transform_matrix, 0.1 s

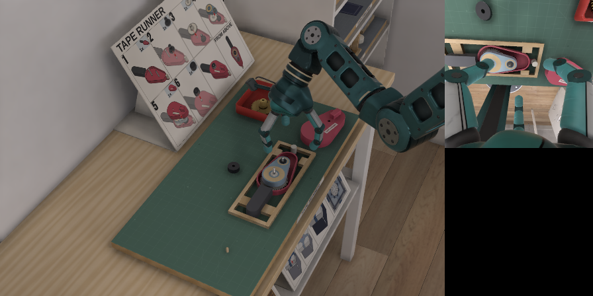R 512 -35 110, 0 0 -100, -20 -98 0, 97, tips 0 -57 152, 49 28 152, -49 28 152. Camera -172 821 1098, 53 -50 -68, -71 -70 -3
matrix: 0.979 -0.202 -0.005 0.512 -0.202 -0.979 0.001 -0.035 -0.005 0.000 -1.000 0.110; gripper: 0.097; thumb: 0.000 -0.057 0.152; index: 0.049 0.028 0.152; middle: -0.049 0.028 0.152

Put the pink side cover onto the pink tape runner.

matrix: 0.963 -0.270 -0.005 0.520 -0.270 -0.963 0.001 -0.085 -0.005 0.000 -1.000 0.110; index: 0.049 0.029 0.152; middle: -0.050 0.029 0.152
